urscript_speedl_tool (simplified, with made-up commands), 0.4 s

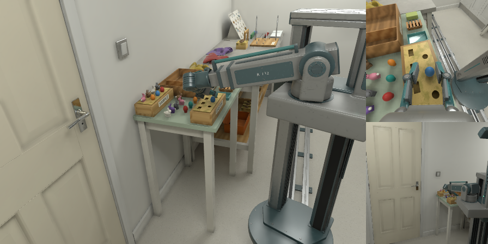R 109 562 1283, 47 58 67, 81 2 -58, 39. Base. Camera 680, -4 49 87, 100 7 0

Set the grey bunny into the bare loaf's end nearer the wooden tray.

speedl(in_tool([0.027, -0.085, -0.042, 0.51, -0.29, -0.37]), a=5)
rq_move(173)
set_base([0.000, 0.000, 0.000])
